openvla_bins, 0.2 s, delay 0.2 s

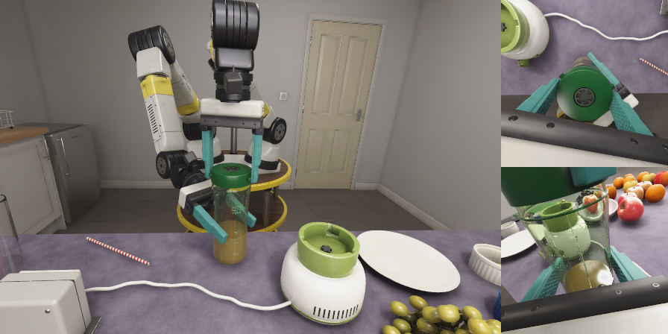R -30 130 500, 68 53 -51, -69 21 -70, 74. L -38 13 474, -4 95 32, -99 -9 14, 82. Camera 365, 4 -95 -32

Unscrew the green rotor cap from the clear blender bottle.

127 128 128 128 128 129 240 131 114 123 128 128 128 168
